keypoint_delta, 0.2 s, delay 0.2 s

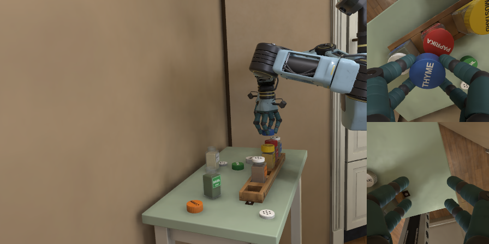R 374 263 1472, 0 100 -2, 71 1 70, 50, tips 18 -33 131, 19 33 131, -19 33 131, -19 -33 131. L 330 274 1263, 0 100 -1, -84 -1 -55, 28, tips 19 22 130, 19 -23 130, -19 -24 130, -19 22 130. Base. Camera 420, -1 17 99, 100 7 0

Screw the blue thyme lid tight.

R502500513504501506498500499i500500500m500501500r500500500 L537506534525500501479499505t499487496i500523491m500523491r500477491 B500500500
